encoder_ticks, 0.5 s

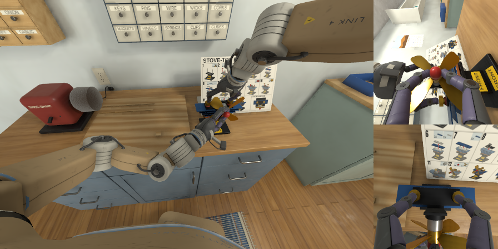R joints 124 -4 -127 72 -46 17 -113, 559 -44 177, 46 16 -87, 30 -95 -2, 80, tips 0 -49 146, 0 48 146. L joints 52 13 -94 106 49 -41 30, 475 -65 168, 82 -57 1, 1 0 -100, 18, tips 0 17 145, 0 -17 147. Torso joints 515. Base. Head 11 47. Camera 96 15 490, 68 13 -73, 18 -98 0
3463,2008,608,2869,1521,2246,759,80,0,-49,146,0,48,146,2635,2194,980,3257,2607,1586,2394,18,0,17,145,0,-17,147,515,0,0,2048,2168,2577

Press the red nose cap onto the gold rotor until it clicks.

3450,1998,598,2863,1520,2246,755,65,0,-42,147,0,44,147,2636,2194,980,3257,2605,1584,2396,30,0,23,146,0,-23,147,514,0,0,2048,2168,2577
